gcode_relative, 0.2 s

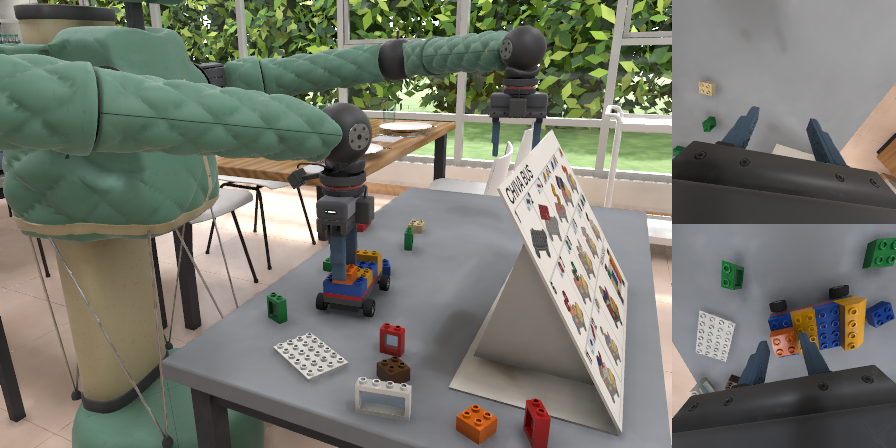R 649 -349 822, 0 0 -100, 3 100 0, 42. L 897 102 926, 0 0 -100, 100 -4 0, 67. Base. Camera 874 -1083 1154, -29 90 -32, 95 30 -2

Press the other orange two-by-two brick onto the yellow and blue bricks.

T1 G91 G1 X0.1 Y-0.2 Z13.7 A0.1 B0.1 C-0.2 S42.3
